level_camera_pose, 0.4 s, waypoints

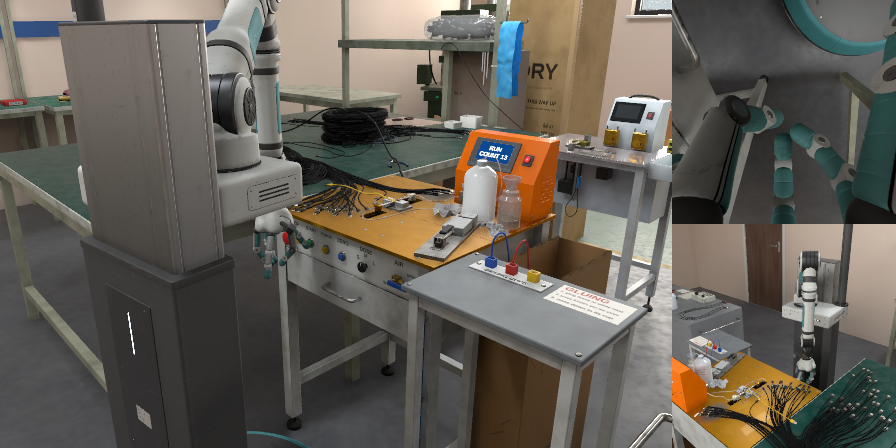R -162 579 1358, 1 100 -1, -92 1 40, 13, tips 0 -15 144, 109 -35 132, 9 11 144, -9 11 144, -107 -35 135. Base. Camera 1277, 0 33 94, 100 1 0
R459645589501600499408501540013t500500500i500500500m500500500r500500500l500500500 B500500500

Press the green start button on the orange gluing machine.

R454637585501600500408501540026t500494503i504499497m504506503r496506503l493498494
